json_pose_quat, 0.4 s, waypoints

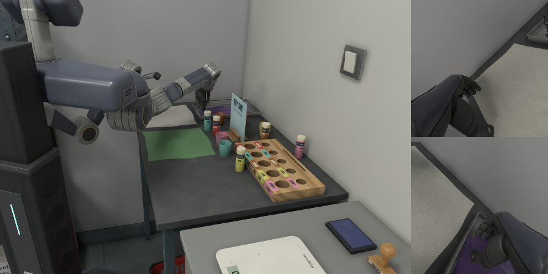R 731 -248 893, 7 -5 -100, 83 56 3, 31, tips 15 24 124, 21 71 126, 4 69 126, -13 71 122, -27 72 109. L 598 -8 911, 4 -5 -100, -95 -30 -3, 75, tips 15 -2 124, 21 -92 125, 4 -92 126, -13 -92 122, -28 -93 108. Base. Camera -693 -637 1451, 87 22 -44, 26 -96 3
{"right": {"position": [0.731, -0.248, 0.893], "rotation": [0.044, 0.471, 0.881, -0.004], "gripper": 0.031, "thumb": [0.015, 0.024, 0.124], "index": [0.021, 0.071, 0.126], "middle": [0.004, 0.069, 0.126], "ring": [-0.013, 0.071, 0.122], "little": [-0.027, 0.072, 0.109]}, "left": {"position": [0.598, -0.008, 0.911], "rotation": [0.006, 0.806, -0.591, 0.030], "gripper": 0.075, "thumb": [0.015, -0.002, 0.124], "index": [0.021, -0.092, 0.125], "middle": [0.004, -0.092, 0.126], "ring": [-0.013, -0.092, 0.122], "little": [-0.028, -0.093, 0.108]}, "base": [0.000, 0.000, 0.000]}

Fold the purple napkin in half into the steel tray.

{"right": {"position": [0.738, -0.238, 0.893], "rotation": [0.000, 0.502, 0.864, 0.023], "gripper": 0.020, "thumb": [0.015, 0.029, 0.124], "index": [0.021, 0.065, 0.125], "middle": [0.004, 0.066, 0.125], "ring": [-0.013, 0.068, 0.122], "little": [-0.027, 0.070, 0.109]}, "left": {"ring": [-0.013, -0.093, 0.122], "little": [-0.028, -0.094, 0.108]}}
